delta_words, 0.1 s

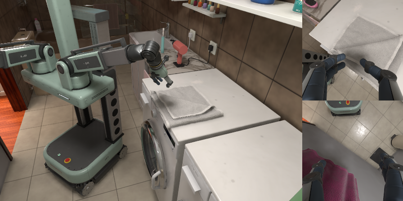R -838 570 580, 0 100 0, 84 0 -54, 126, tips 0 -75 146, 12 74 147, -12 74 147. L 66 502 879, 27 86 43, 77 9 -64, 34, tips 0 26 146, 12 -25 146, -12 -25 146. Camera 1497, 0 57 82, 100 -1 0

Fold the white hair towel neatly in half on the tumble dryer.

R right 0 L left 1 near 3 cw 3 open 2t500500499i500500500m500500500
